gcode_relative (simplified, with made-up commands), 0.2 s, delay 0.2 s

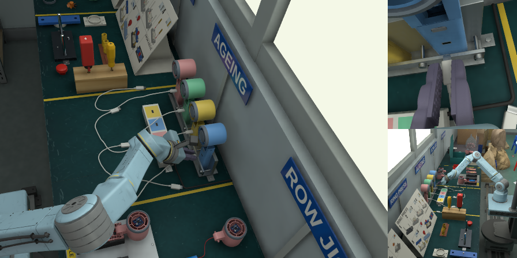R 710 103 80, 83 3 -55, 3 -100 -1, 11. Base. Camera 365 -483 1033, 31 56 -77, 94 -30 16

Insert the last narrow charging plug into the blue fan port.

G91 G1 X0.0 Y0.0 Z0.0 A0.0 B0.0 C0.0 S0.3
